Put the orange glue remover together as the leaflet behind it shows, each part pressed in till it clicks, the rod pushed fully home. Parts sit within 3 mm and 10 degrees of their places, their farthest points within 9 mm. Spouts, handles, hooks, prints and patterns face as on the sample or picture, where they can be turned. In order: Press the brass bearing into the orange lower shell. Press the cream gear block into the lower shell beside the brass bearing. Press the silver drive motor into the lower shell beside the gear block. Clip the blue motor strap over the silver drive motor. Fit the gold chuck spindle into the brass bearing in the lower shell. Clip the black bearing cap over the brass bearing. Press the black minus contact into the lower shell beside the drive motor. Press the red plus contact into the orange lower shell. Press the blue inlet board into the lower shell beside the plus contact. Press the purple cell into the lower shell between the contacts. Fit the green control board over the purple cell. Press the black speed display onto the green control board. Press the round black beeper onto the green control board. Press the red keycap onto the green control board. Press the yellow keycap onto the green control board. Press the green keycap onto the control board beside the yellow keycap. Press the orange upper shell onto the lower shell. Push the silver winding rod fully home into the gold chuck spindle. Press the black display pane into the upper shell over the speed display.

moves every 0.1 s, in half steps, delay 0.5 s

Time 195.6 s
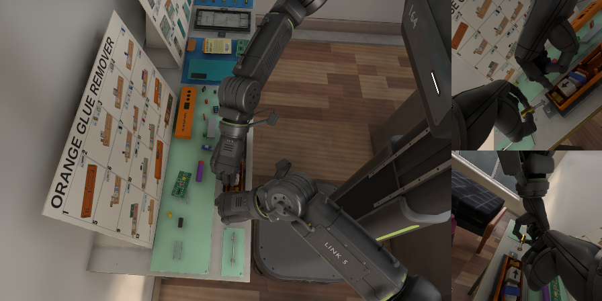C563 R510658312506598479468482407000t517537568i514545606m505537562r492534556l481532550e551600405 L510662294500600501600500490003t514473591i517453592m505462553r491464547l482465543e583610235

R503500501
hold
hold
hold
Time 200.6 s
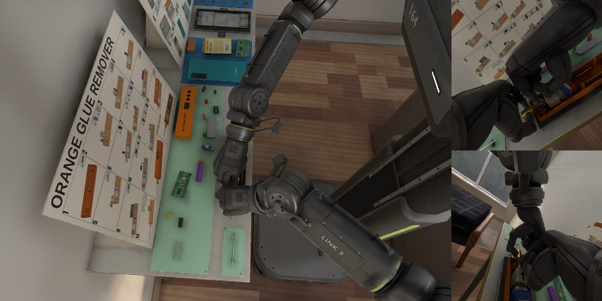C563 R510663308497593464462466414000t517537568i514540605m505537562r492534556l481532550e556604402 L510668301500599517600500496003t514473591i515453592m505462553r491464547l482465543e585612239

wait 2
R503504501
R503506501
R503510501i500501500
hold
R503512501
Ri500502501
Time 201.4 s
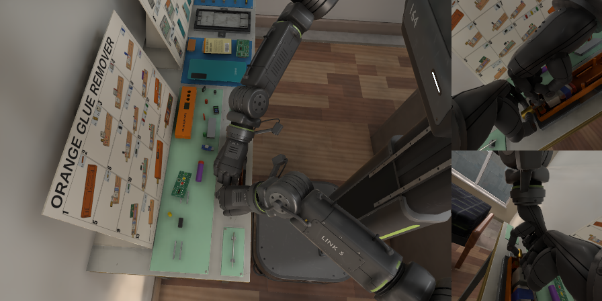C563 R510664308497593464462465414000t517537568i514540604m505537562r492534556l481532550e556604402 L510668301500599517600500496003t514473591i515453592m505462553r491464547l482465543e585612239

hold
hold
Ri499500500
hold
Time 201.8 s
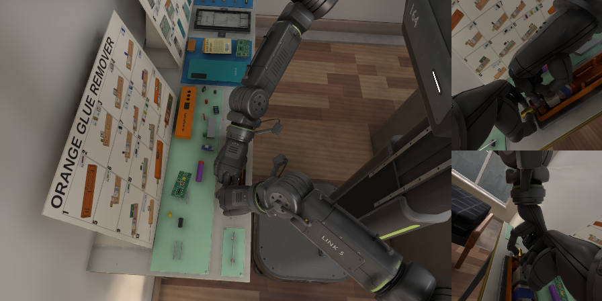C563 R510664308497593463462465414000t517537568i515540604m505537562r492534556l481532550e556604402 L510668301500599517600500496003t514473591i515453592m505462553r491464547l482465543e585612239

hold
hold
R502512499
R502514499i500499500e492498496
R502518499
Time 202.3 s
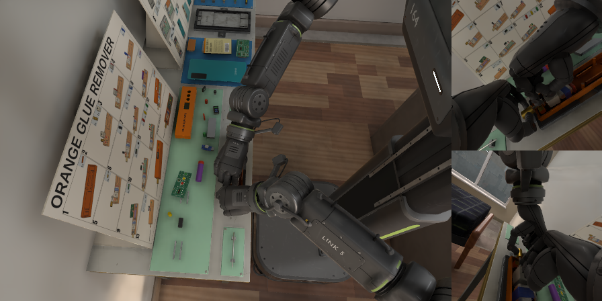C563 R511664308497593463462465415000t517537568i514541605m505537562r492534556l481532550e556603402 L510668301500599517600501496003t514473591i515453592m505462553r491464547l482465543e585612239

hold
hold
L499500498
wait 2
R502516499 Lt501496498i501504498
R502512499 Lt499500500i500501500
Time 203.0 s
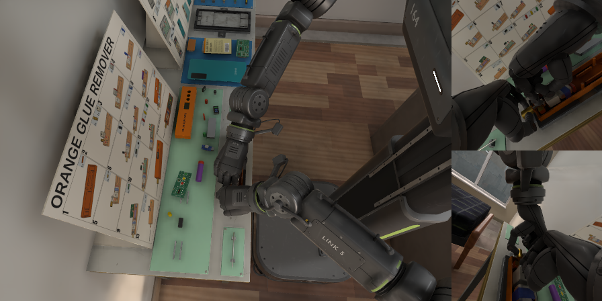C563 R510664308497593463462464415000t517537568i514540605m505537562r492534556l481532550e555603402 L510668301500599517600500496003t514473591i515453592m505462553r491464547l482465543e585612239

R502506499 Lt500501500i500499500
R502496499 Lt500502500i500498500
R501486502 Lt500502500i500497500
R501476508 Lt500503500i500497500
R501466521 Lt499504500i499497500
R500464532
